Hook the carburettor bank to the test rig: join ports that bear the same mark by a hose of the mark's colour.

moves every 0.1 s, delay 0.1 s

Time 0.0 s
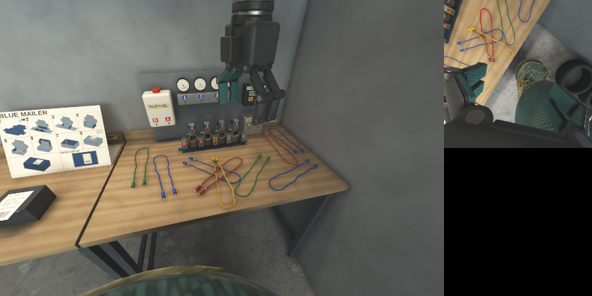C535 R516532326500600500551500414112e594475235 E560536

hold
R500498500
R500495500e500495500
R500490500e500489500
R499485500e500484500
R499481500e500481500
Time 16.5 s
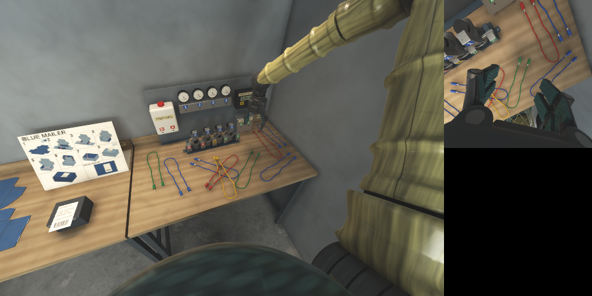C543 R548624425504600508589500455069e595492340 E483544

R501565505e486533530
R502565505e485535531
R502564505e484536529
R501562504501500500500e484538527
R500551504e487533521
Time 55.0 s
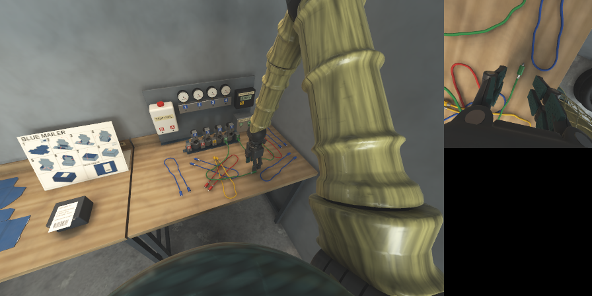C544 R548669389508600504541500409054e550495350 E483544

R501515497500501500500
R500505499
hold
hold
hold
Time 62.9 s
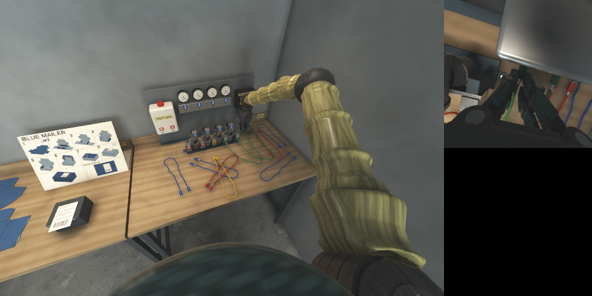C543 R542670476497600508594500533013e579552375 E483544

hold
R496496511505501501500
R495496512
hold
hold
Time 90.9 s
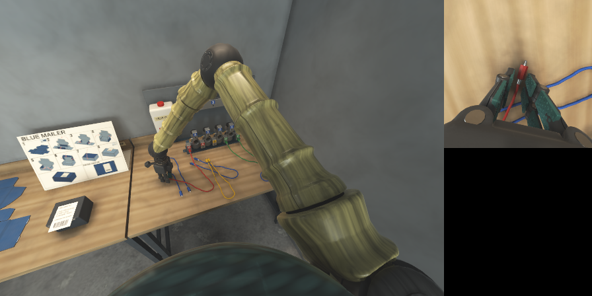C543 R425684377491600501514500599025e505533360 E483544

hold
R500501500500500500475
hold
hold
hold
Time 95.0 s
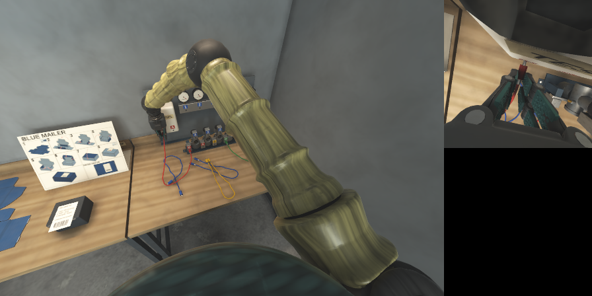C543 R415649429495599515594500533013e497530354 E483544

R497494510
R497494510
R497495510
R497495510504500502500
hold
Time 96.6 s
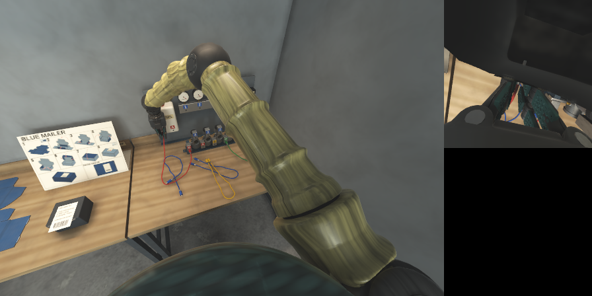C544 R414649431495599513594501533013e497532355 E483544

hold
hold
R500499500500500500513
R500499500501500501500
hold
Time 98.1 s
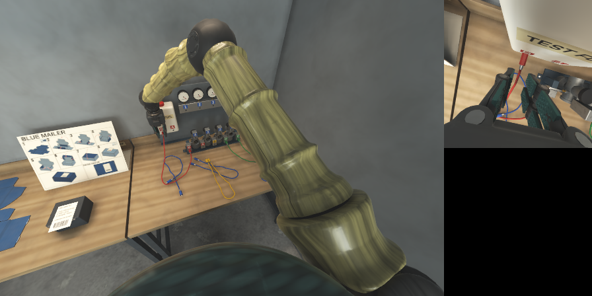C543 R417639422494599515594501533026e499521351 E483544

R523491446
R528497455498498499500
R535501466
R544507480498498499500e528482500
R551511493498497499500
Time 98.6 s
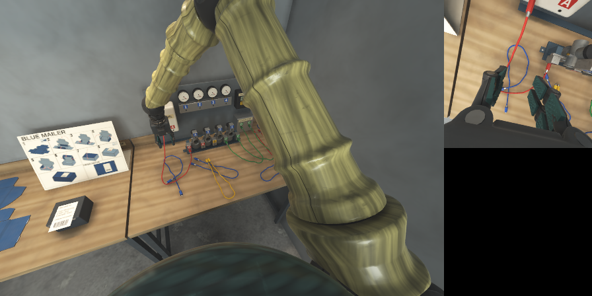C543 R433636399495599514593500536054e507498341 E483544

R557514506498497499500
R561517514498497499500
R562520517498497499500
R560523517498496499500e543512521
R553529516498497499500e535517521
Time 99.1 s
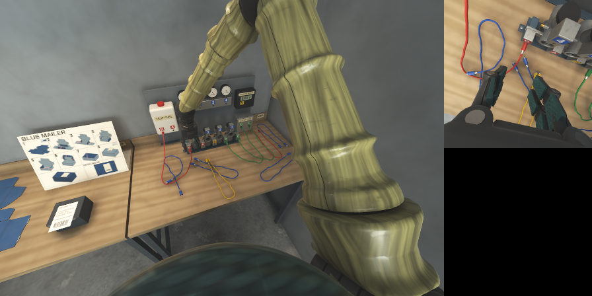C543 R465645404495599510591500542054e527496347 E483544

R545537513499498499500e523521520
R532545509500498499500
R521549506500498499500
R512545504
R506535502
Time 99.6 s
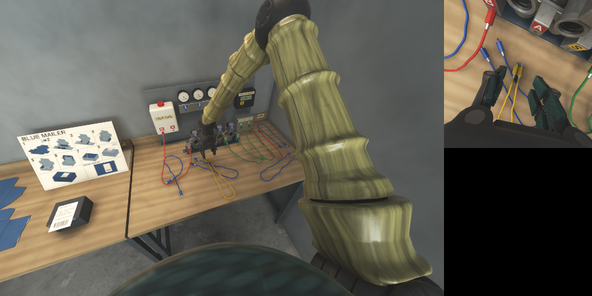C543 R484668410495600508589500546054e538510359 E483544

R502518500
hold
hold
hold
R505500497496500486476
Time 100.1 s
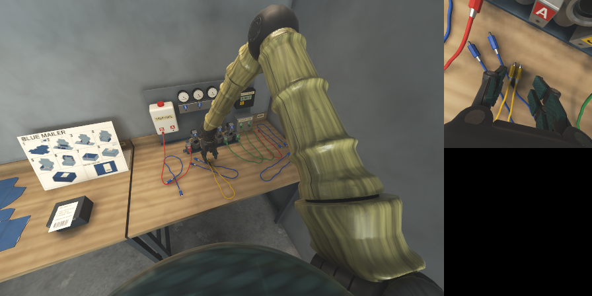C543 R485675410496600508589500546054e535516362 E483544

R509498494493500472500e447508491
R508497491492500466500
R508497491492501468500
R505503495495501480500
R503510498498500492500
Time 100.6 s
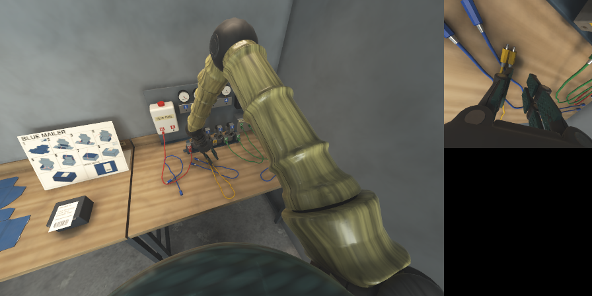C543 R490674407541591497581465547030e513521358 E483544

R502511500
R500509499
hold
R499501500
hold
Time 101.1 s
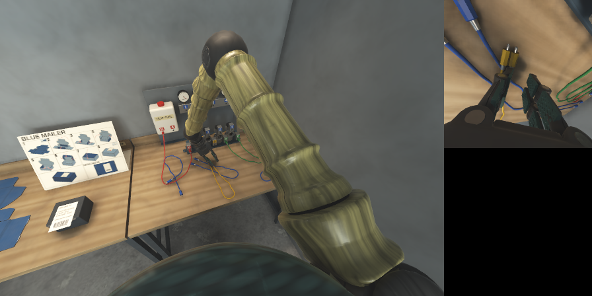C543 R490678407545589496580463548030e507527358 E483544

hold
hold
R502500501
R505501503
R511501506
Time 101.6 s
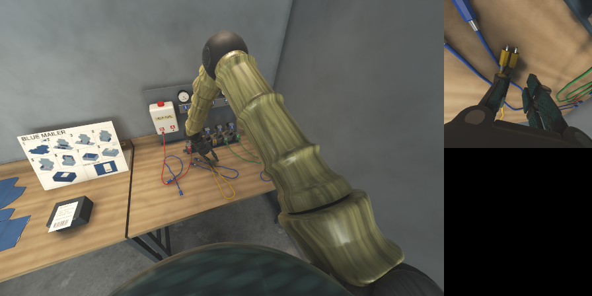C543 R490679407544589496580463548030e507527358 E483544

R516500509
R520500511e514501506
R521499511e515500506
R514492507e511495502
R504485503501501501500
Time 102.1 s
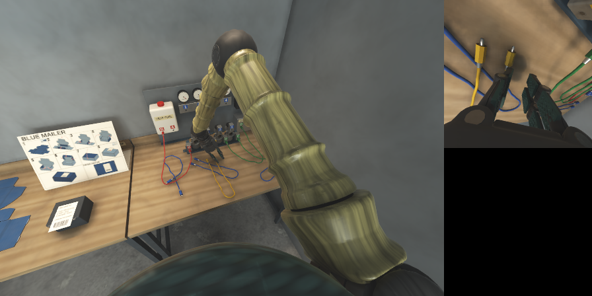C543 R499678412544590496580463548030e513526360 E483544

R496487501504505508500
R494495501507509516500
R495500502508510521500
R495502503508510522500
R493501502508511522500
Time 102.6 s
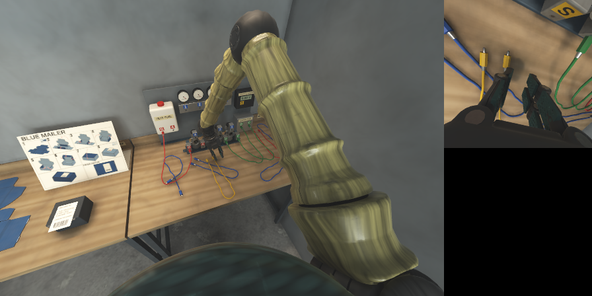C543 R497674413521598501592480534030e524518360 E483544

R492500502507510520500
R495499501504506513500
R499500500502502505500
hold
hold
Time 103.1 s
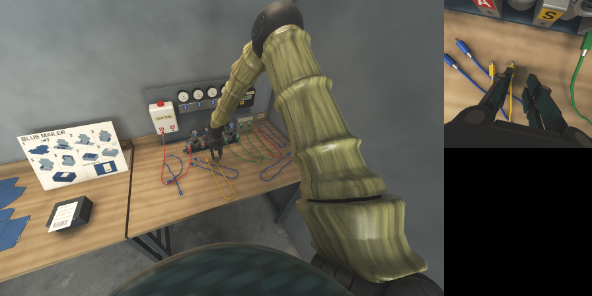C543 R495674414498600509598500522030e537514361 E483544

R499499500
hold
R500500500500500500524
hold
hold
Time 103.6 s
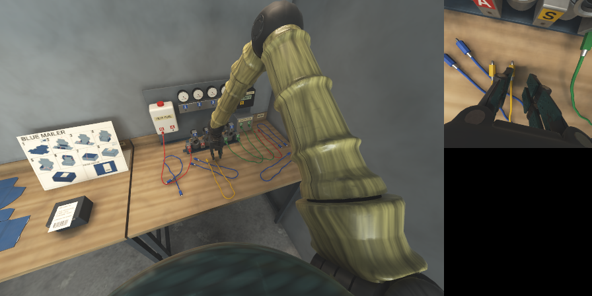C543 R495674414498600509598500522036e537514361 E483544

hold
hold
hold
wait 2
R498500499500491500500
R495500499500484500500
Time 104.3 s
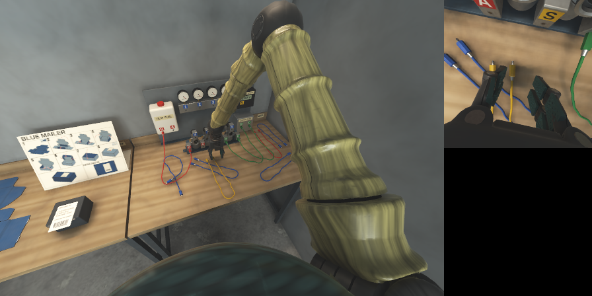C543 R495674414498600509598500522054e537514361 E483544

R493500498500485500500
R493500498500490500500e510504504
R494499498500495500500e508503503
Re502501501
hold
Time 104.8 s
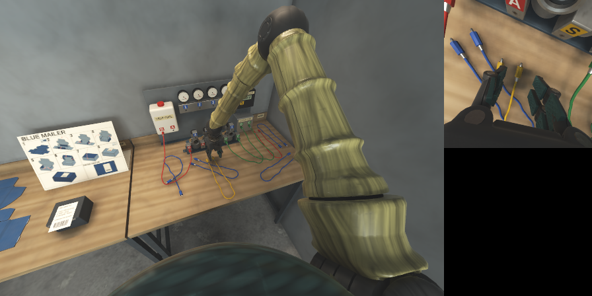C543 R492674413497600508591500542054e541516363 E483544

hold
R500504500499500500471
R500508501
R500509501
R500509501
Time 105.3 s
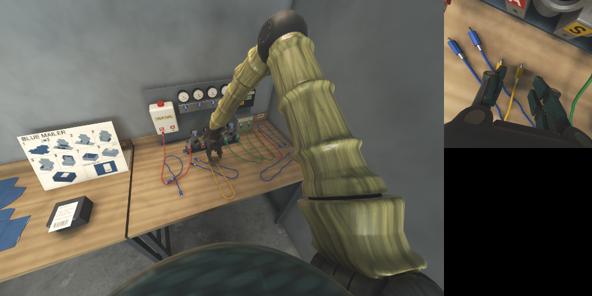C543 R492677414497600507591500542054e542518364 E483544

R500511501
R500514500
R500513500
R500510500
hold
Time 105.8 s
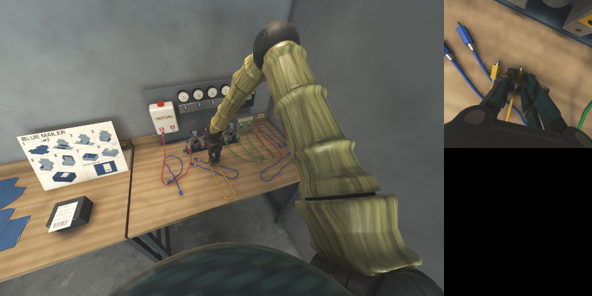C544 R492683414497600507591500542025e540523366 E483544

hold
R500501499
hold
R500501499
R501500494
R502500490
R502500492
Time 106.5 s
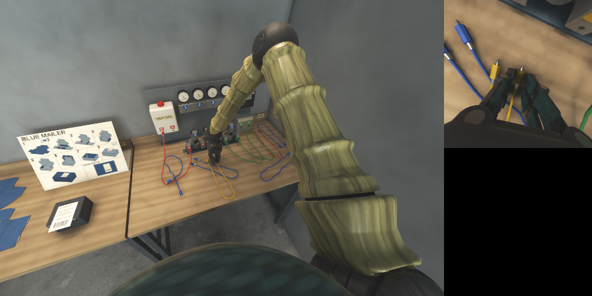C543 R492684413496600507591500542025e539523366 E483544

hold
hold
hold
R500500500501500500475
hold
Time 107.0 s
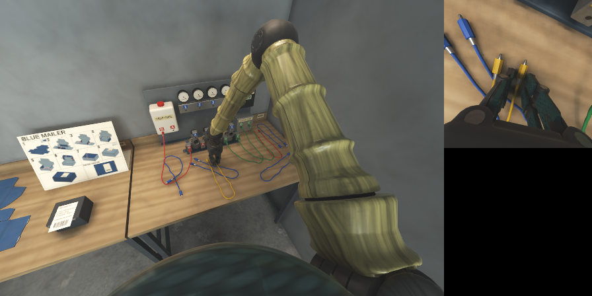C543 R493684411496600507591500542025e538522365 E483544

hold
hold
hold
hold
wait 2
R500485500
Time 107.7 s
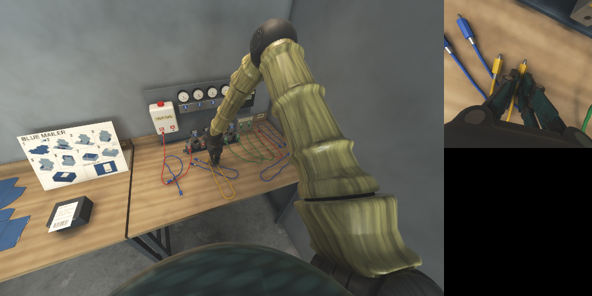C543 R493684411497600508591500542012e537522365 E483544

R500467500
R501449498
R502440495
R503434494e530457476
R505433493499501501500
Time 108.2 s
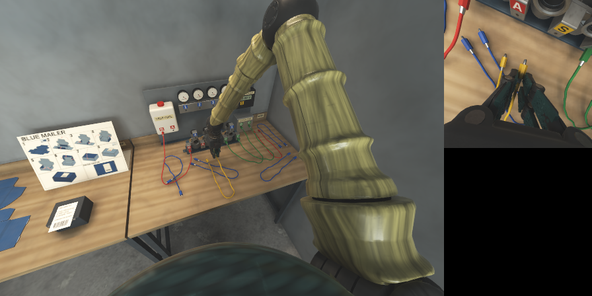C543 R493664410496600509591500542012e543507358 E483544

R505433493500502501500
R505432493
R504433492500501500500e527465468
R504433492500502500500e528468468
R506433492e526470467
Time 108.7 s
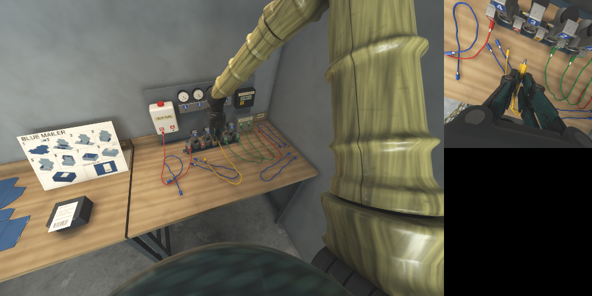C543 R496627407495599510592501540012e560485342 E483544

R506433493500502500500e525473466
R505433493e524476467
R506432493501502500500e523477466
R508432494e523480467
R512433495500501500500e522484468
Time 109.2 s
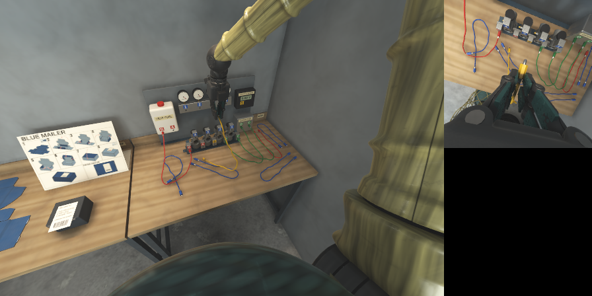C543 R499590403495599511593500537012e573470322 E483544

R516433496500502500500e523486469
R519434498e523488471
R523435499500501500500e523491474
R527439501500501500500e523494476
R531448503500501500500e522497480
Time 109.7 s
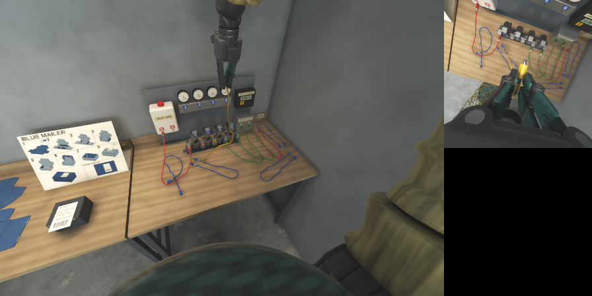C543 R509554401495599513594501535012e587462306 E483544

R534457504500501500500e522499484
R535470506500501499500e521502489
R537482507
R539500509
R540516510
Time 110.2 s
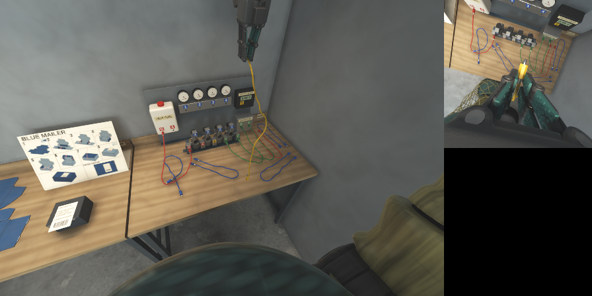C543 R527534403495599513594501533012e599462298 E483544

R541536512e527514506
R541550513e528518510
R541557514e526519512
R540557514e524520513
R537554514e521520515
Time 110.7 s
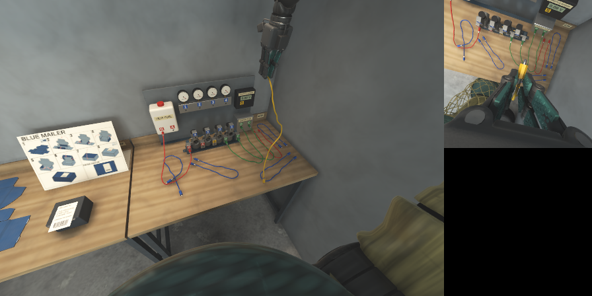C543 R550554410495599513594501533012e613471302 E483544

R534553514e517520516
R533551516e515520517
R532550517e514521519
R531550518e513523520
R532550519e512525521
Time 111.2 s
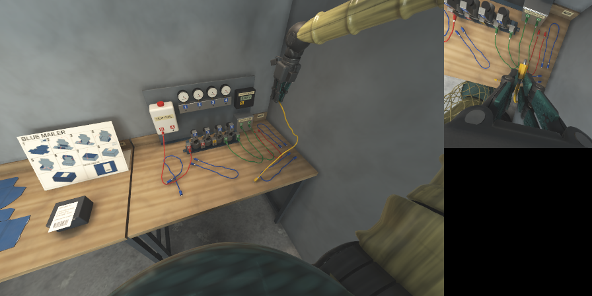C543 R569584419495599513594501533012e623483311 E483544

R531548520e510526521
R527544522e507525522
R517538524e501523525
R504530527
R486523531
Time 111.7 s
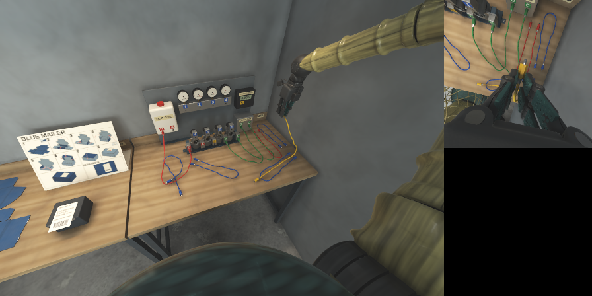C543 R584609431495599513594501533012e627497324 E483544

R470516535
R458511539
R449508541e458515538
R446508542e455519538
R447511542e453522537
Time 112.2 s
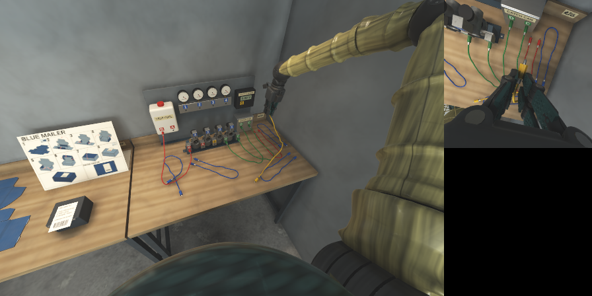C543 R569619450495599512594500533012e610505344 E483544

R452517542e455527535
R459522540e460532533
R472524531
R484522521
R493511510
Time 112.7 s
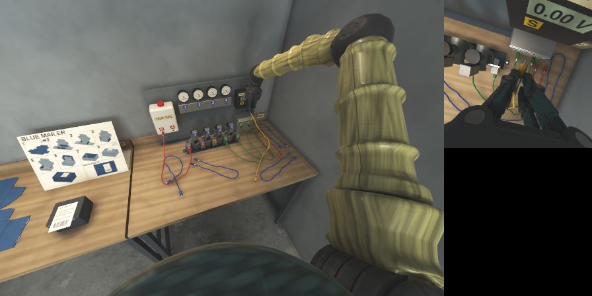C544 R547630471496599512594500533012e588521362 E483544

R496501503
R498498499
hold
hold
hold
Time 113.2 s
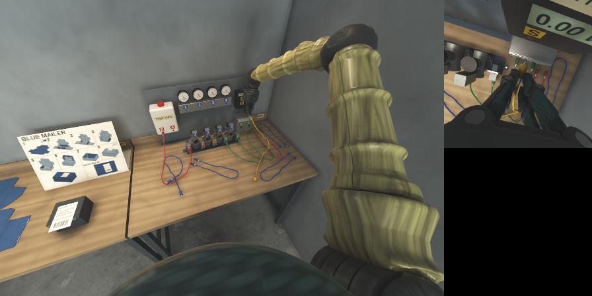C543 R545633474495599513594500533012e586524364 E483544

R495499506
R491498512
R491498514501500499500
R494499513
R496499509
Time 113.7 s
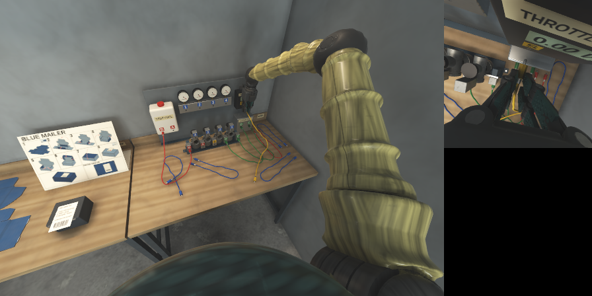C544 R543632478495599513594500533012e582527366 E483544

R497498508
R497499507
R497500505
hold
hold
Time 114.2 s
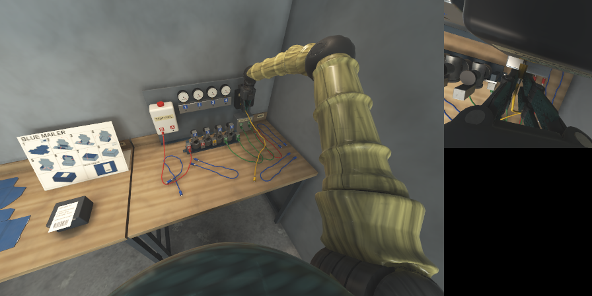C543 R541632482495599514594500533013e579531368 E483544

hold
R498498505
R497496508
R496496510
R496496511
